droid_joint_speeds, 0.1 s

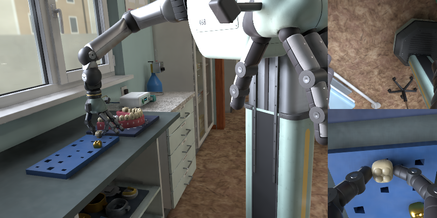R joints 75 79 -104 104 -62 -10 -21, 396 -472 44, 1 0 -100, -69 72 -1, 25, tips 0 -22 145, 23 100 131, 0 21 147, -23 102 129. L joints 2 130 -10 130 -58 25 -136, 353 433 312, 0 0 -100, 0 -100 0, 126, tips 0 76 145, 23 -74 147, 0 -74 147, -23 -74 147. Torso joints 784. Base. Camera 613 668 403, -41 -88 -24, -90 43 -7

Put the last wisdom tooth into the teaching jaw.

[0.00, 0.00, 0.00, 0.00, 0.00, 0.00, 0.00, 0.94, 0.000, 0.020, -0.007, 0.000, -0.034, 0.034, 0.000, -0.028, -0.011, 0.000, -0.015, 0.010, 0.00, 0.00, 0.00, 0.00, 0.00, 0.00, 0.00, 0.00, 0.000, 0.000, 0.000, 0.000, 0.000, 0.000, 0.000, 0.000, 0.000, 0.000, 0.000, 0.000, 0.000, 0.000, 0.000, 0.00]
